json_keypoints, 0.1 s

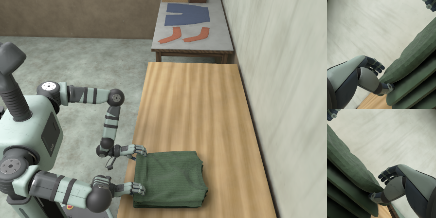R 471 -93 92, 75 -1 -66, 66 -1 75, 44, tips 13 10 105, 18 66 105, 4 66 106, -10 66 103. L 474 108 92, 74 -1 -67, -67 0 -74, 44, tips 13 -10 105, 17 -66 105, 3 -66 106, -10 -66 102. Base. Camera 574 -727 1188, 1 74 -67, 100 -3 -1
{"right": {"points": [381.4, -91.8, 171.4, 449.9, -92.4, 67.9, 492.2, -93.2, 115.5], "thumb": [12.5, 9.6, 104.7], "index": [17.5, 65.7, 105.1], "middle": [3.7, 65.9, 105.6], "ring": [-10.3, 65.7, 102.5]}, "left": {"points": [384.3, 108.8, 172.0, 452.3, 108.1, 68.2, 494.8, 107.8, 115.5], "thumb": [12.9, -9.7, 104.7], "index": [17.3, -65.7, 105.4], "middle": [3.5, -65.9, 105.5], "ring": [-10.4, -65.9, 102.0]}, "base": [0.0, 0.0, 0.000]}

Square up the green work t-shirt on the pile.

{"right": {"points": [381.4, -92.2, 173.7, 450.9, -92.7, 71.2, 491.4, -93.5, 116.8], "thumb": [12.6, 11.7, 104.6], "index": [17.6, 65.6, 105.1], "middle": [3.7, 65.8, 105.7], "ring": [-10.3, 65.8, 102.5]}, "left": {"points": [384.5, 108.5, 174.4, 453.3, 107.8, 71.4, 494.2, 107.6, 116.9], "thumb": [12.8, -12.5, 104.7], "index": [17.3, -65.8, 104.9], "middle": [3.4, -66.0, 105.5], "ring": [-10.4, -66.2, 102.5]}}
